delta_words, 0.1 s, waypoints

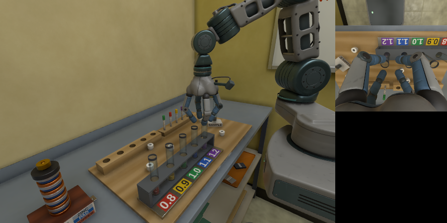R 113 258 577, 0 100 0, -100 0 -8, 40, tips 0 -31 157, 28 0 156, 0 28 156, -31 0 157. Base. Camera 424, -2 36 93, 100 6 0

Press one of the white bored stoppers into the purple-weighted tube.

R up 8 tipaway 0 open 2t500500500i503500501m500503501r499500499 B500500500
